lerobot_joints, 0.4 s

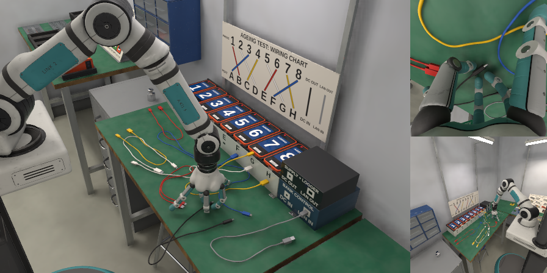R joints 26 48 105 0 27 64, 517 -220 15, 0 0 -100, 1 -100 0, 25, tips 0 -21 147, 109 -35 133, 12 16 146, -12 16 147, -108 -35 133. Torso joints 737. Base. Camera 75 -950 861, 42 71 -57, 85 -52 -1
{"j1.pos": 25.7, "j2.pos": 48.2, "j3.pos": 105.0, "j4.pos": -0.3, "j5.pos": 26.6, "j6.pos": 64.0, "grip.pos": 16, "thumb_x.pos": 0.0, "thumb_y.pos": -20.9, "thumb_z.pos": 146.5, "index_x.pos": 109.1, "index_y.pos": -35.3, "index_z.pos": 132.6, "middle_x.pos": 11.9, "middle_y.pos": 16.5, "middle_z.pos": 146.2, "ring_x.pos": -11.5, "ring_y.pos": 16.5, "ring_z.pos": 146.6, "little_x.pos": -108.4, "little_y.pos": -35.2, "little_z.pos": 133.2, "t1.pos": 737.3, "forward.pos": 0.0, "left.pos": 0.0, "turn_left.pos": 0.0}

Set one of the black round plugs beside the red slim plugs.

{"j1.pos": 25.8, "j2.pos": 46.8, "j3.pos": 105.6, "j4.pos": -0.2, "j5.pos": 27.4, "j6.pos": 63.9, "grip.pos": 16, "thumb_x.pos": 0.0, "thumb_y.pos": -21.8, "thumb_z.pos": 146.3, "index_x.pos": 113.0, "index_y.pos": -36.3, "index_z.pos": 128.7, "middle_x.pos": 12.0, "middle_y.pos": 16.6, "middle_z.pos": 146.5, "ring_x.pos": -11.8, "ring_y.pos": 16.7, "ring_z.pos": 146.7, "little_x.pos": -112.5, "little_y.pos": -36.2, "little_z.pos": 129.3, "t1.pos": 737.4, "forward.pos": 0.0, "left.pos": 0.0, "turn_left.pos": 0.0}
